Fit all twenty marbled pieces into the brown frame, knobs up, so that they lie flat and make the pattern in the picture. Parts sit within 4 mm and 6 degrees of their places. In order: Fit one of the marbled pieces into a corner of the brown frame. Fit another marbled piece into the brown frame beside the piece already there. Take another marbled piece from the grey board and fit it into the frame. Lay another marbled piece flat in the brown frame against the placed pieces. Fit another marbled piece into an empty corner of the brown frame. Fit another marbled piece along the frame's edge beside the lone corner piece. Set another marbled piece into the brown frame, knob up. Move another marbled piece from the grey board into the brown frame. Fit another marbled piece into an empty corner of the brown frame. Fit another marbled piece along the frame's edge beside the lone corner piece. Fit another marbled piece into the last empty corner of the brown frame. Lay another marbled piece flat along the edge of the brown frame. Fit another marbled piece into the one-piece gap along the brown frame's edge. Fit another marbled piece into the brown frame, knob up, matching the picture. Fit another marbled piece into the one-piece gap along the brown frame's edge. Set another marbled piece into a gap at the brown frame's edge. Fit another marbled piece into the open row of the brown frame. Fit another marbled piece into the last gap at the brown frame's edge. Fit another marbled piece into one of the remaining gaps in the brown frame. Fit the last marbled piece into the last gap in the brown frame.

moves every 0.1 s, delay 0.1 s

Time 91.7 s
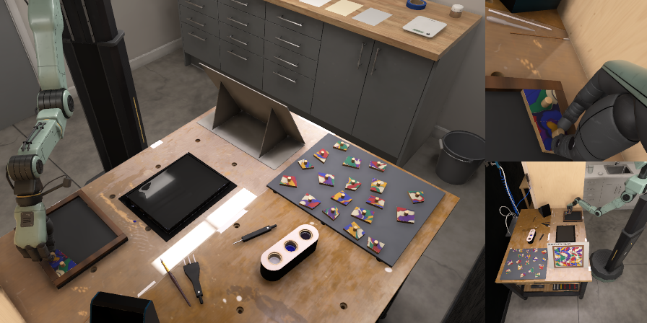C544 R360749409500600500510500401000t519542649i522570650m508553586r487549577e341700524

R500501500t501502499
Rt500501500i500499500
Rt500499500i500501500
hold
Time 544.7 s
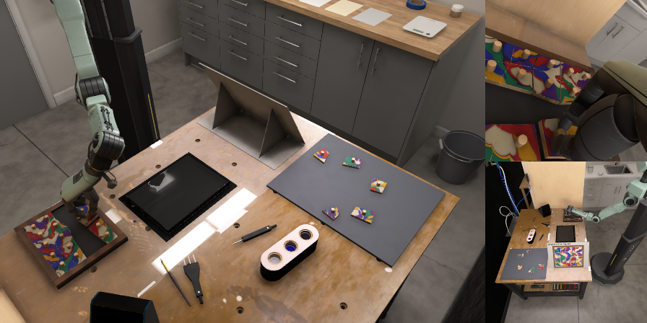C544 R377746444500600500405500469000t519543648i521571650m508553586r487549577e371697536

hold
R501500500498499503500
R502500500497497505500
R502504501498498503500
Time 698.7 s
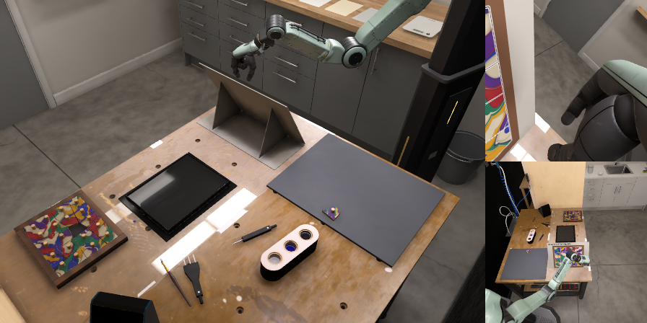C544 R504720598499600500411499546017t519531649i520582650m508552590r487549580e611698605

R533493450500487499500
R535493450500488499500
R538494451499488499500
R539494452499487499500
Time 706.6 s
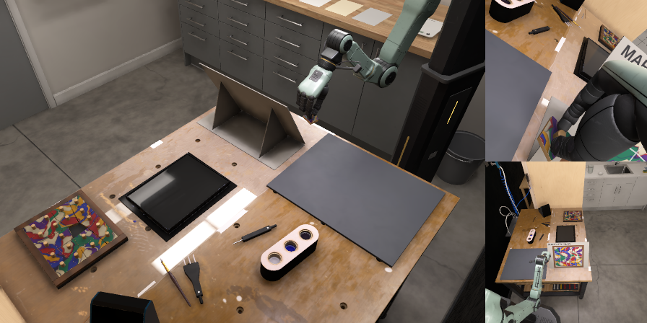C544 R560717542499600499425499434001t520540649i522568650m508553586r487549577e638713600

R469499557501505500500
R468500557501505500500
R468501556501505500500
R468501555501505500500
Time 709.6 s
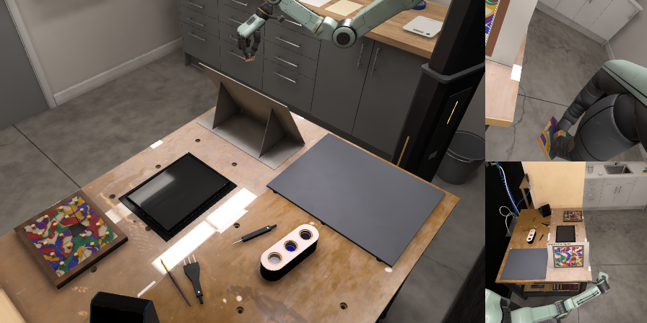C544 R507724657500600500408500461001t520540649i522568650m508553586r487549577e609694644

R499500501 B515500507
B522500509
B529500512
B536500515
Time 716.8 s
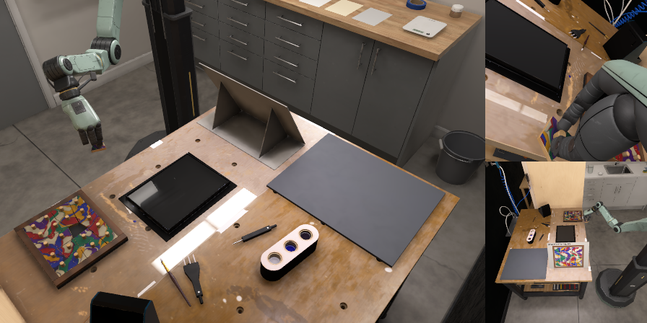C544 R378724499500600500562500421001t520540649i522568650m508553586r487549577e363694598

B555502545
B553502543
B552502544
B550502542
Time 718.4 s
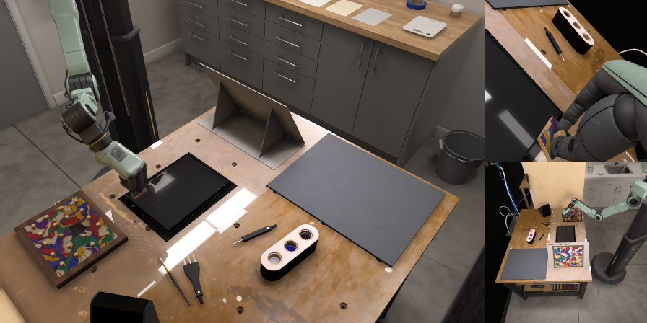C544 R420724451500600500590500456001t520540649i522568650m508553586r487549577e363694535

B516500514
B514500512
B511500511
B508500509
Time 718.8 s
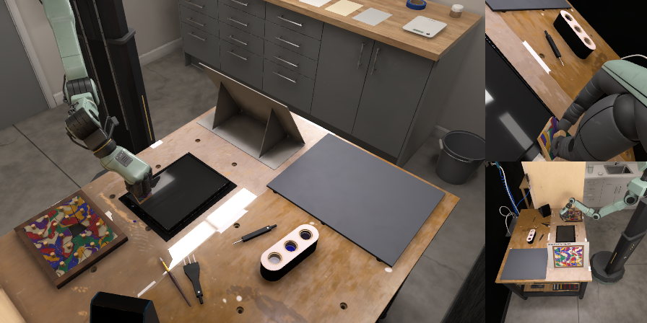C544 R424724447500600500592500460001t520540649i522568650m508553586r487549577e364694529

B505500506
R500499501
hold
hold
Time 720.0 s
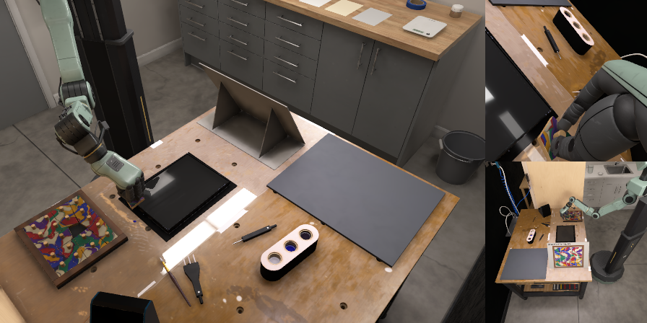C544 R412726441500600500592500461001t520540649i522568650m508553586r487549577e356695526

R440512486
R441515489500501500500
R443519492
R450523494
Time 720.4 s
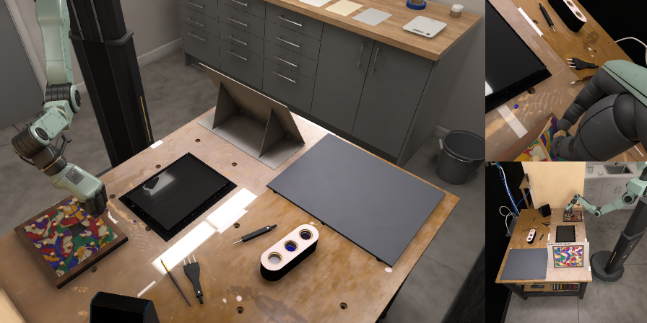C544 R385732435501600499591499460001t520540649i522568650m508553586r487549577e343697526

R461527496
R479527499
R494523500500501501500
R500513500
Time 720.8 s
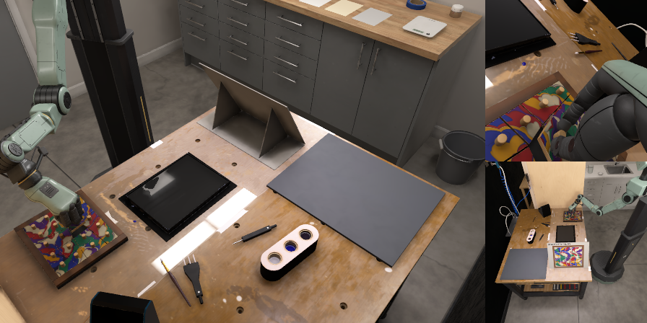C544 R371744434501600500591499459001t520540649i522568650m508553586r487549577e338698527

R500504500
hold
hold
hold
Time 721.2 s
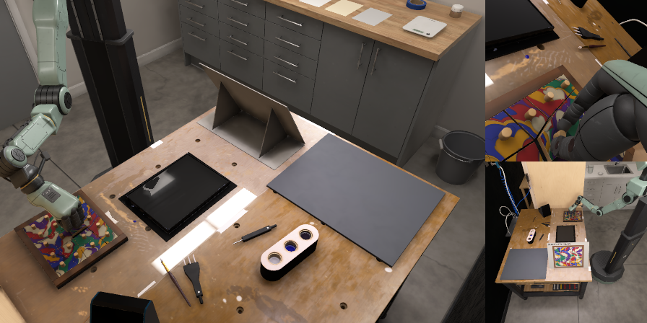C544 R371746434500600500591500459001t520540649i522568650m508553586r487549577e338698527

hold
R500500500
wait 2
R500504499500499499500
R500507499
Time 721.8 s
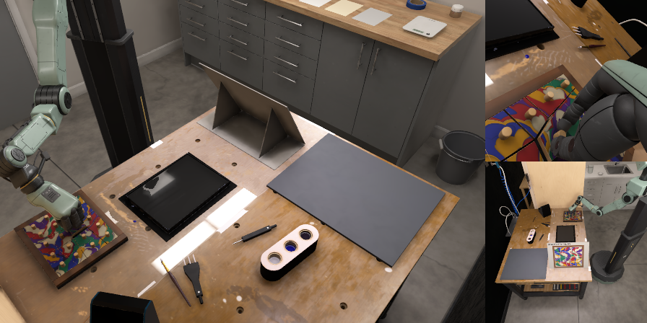C544 R371747434501600500591499459001t520540649i522568650m508553586r487549577e338698527

R499508500
R499506500
R500504500
hold
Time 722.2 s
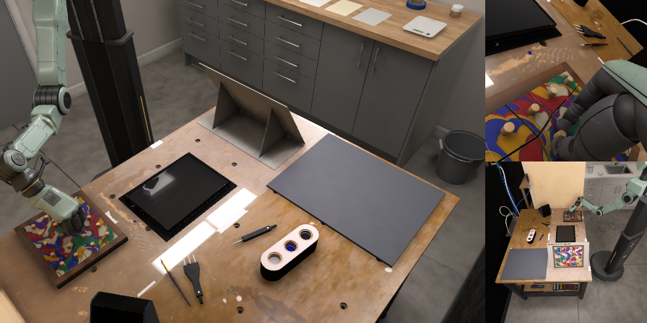C544 R370749434501600500591499460001t520540649i522568650m508553586r487549577e338698527

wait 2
Rt500501500i500499500
Rt500501500i500500501
R500501500t500499500i500501500
hold
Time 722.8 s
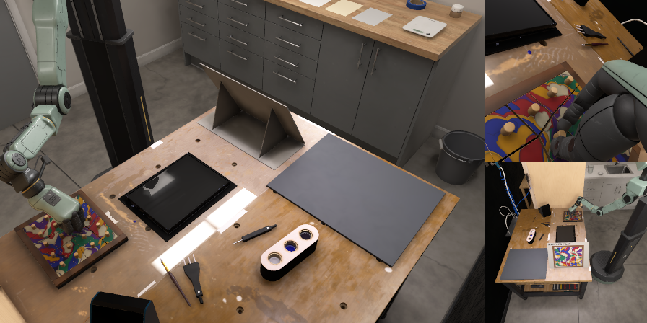C544 R371749434501600500591499460002t519540649i521569651m508553586r487549577e338698527

Rt500498500i500502499
Rt500498500
Rt500494500i499506500
R500498500t500490500i498510500m500500502r500500502
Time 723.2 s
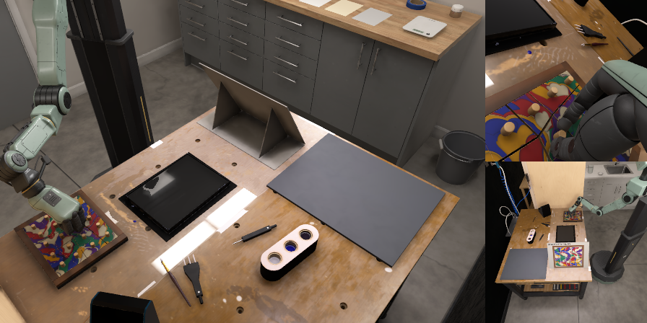C544 R371750434501600500591499460004t519539649i522570650m508553586r487549577e338698527

R499490500t500487500i498510500
R499479500t500494500i499507500m500500502r500500502
R500466502t501500500m500500501
R501457506500502500500t500503500m500500501r500500501
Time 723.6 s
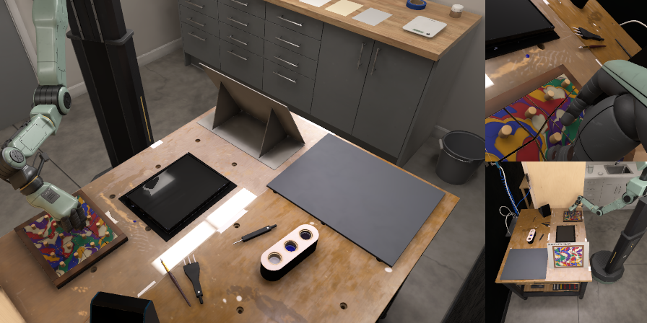C544 R370743434501600500591499460020t519528649i520581650m508553589r487549579e338698527

R501455513500504500500
R502457521501506499500
R502460527501508499500
R502465531500510499500
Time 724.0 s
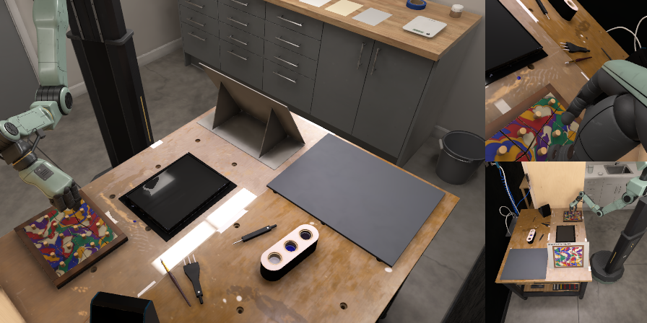C544 R371723441502600499588498453018t519530649i520581650m508553589r487549579e339701531

R502470534500511499500
R502475533501510500500
R502482529501509500500
R501491518501506500500
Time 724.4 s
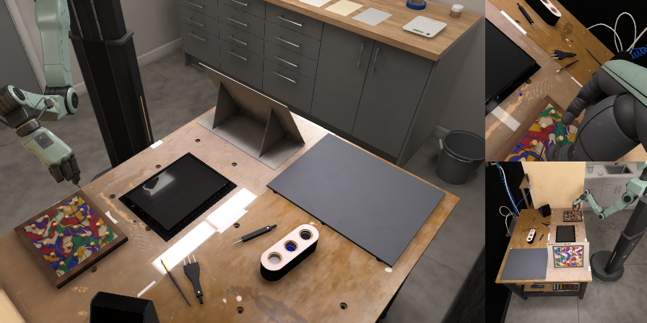C544 R372711455502600497579497439018t519530649i520581650m508553589r487549579e340707540

R500497506
hold
hold
hold
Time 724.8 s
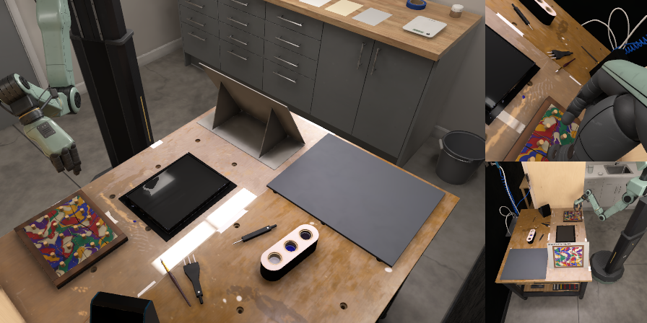C544 R372709458502600498577497436018t519530649i520581650m508553589r487549579e340707541

hold
hold
hold
R500500500
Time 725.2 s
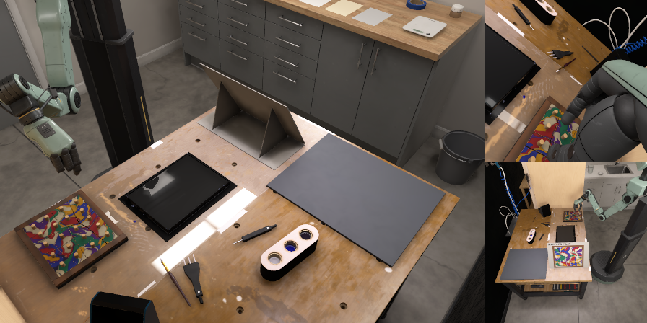C544 R372709458502600498577497436018t519530649i520581650m508553589r487549579e340707540

hold
hold
hold
hold
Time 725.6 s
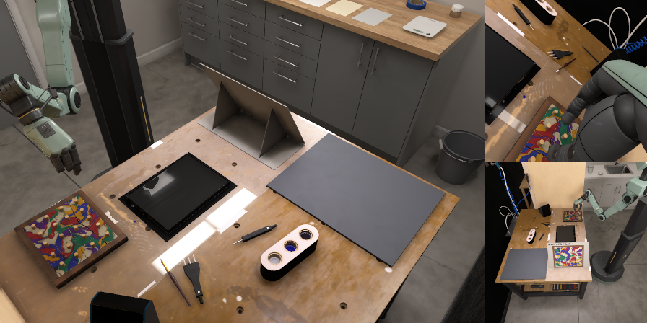C544 R372709458502600498577497436018t519530649i520581650m508553589r487549579e340707540

hold
hold
hold
hold
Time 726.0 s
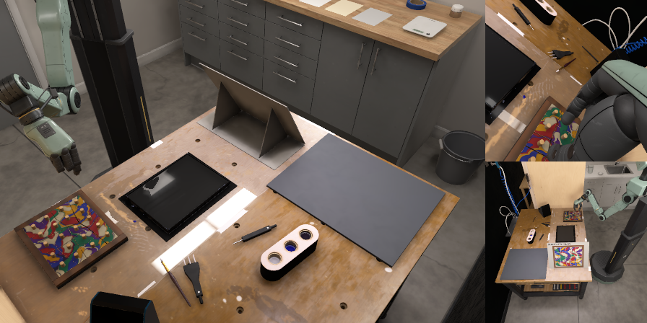C544 R372709458502600498577497436018t519530649i520581650m508553589r487549579e340707540

done
